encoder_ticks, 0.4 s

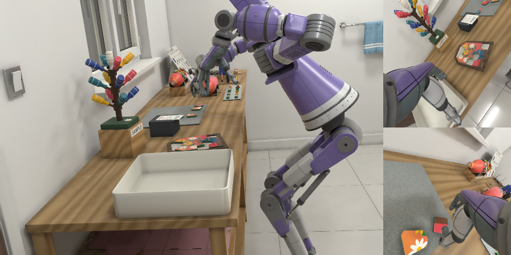R joints 128 68 -112 88 60 -65 81, 564 -460 59, -7 7 -100, 66 -75 -10, 30, tips 16 16 107, 16 78 108, 6 43 74, -10 40 66. L joints 101 134 -43 134 116 -80 -4, 231 412 285, -27 18 -94, -94 16 30, 96, tips 15 12 123, 21 -106 124, 4 -106 125, -12 -107 122. Torso joints 319. Base. Camera -87 1833 560, 28 -92 -27, -96 -26 -11
3510,2820,779,3054,2729,1311,2964,30,16,16,107,16,78,108,6,43,74,-10,40,66,3196,3568,1558,3576,3369,1142,2007,96,15,12,123,21,-106,124,4,-106,125,-12,-107,122,319,0,0,2048

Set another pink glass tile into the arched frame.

3470,2876,779,3059,2749,1467,2746,30,16,16,107,16,78,108,6,44,74,-10,40,66,3195,3567,1558,3575,3369,1142,2007,96,15,12,123,21,-106,124,4,-106,125,-12,-107,122,319,0,0,2048
